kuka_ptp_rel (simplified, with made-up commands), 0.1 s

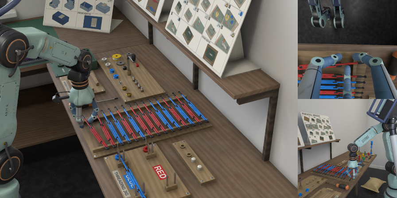R joints -36 -5 121 -9 54 -21, 298 194 29, -4 -1 -100, 47 88 -3, 31, tips 0 -24 147, 21 12 147, -21 12 147. Torso joints 25. Base. Camera 73 -1149 952, 29 80 -53, 93 -36 -4

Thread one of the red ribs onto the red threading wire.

PTP_REL {A1 0.63, A2 -0.04, A3 -0.05, A4 -0.12, A5 0.00, A6 -3.40}
GRIP(31.5)
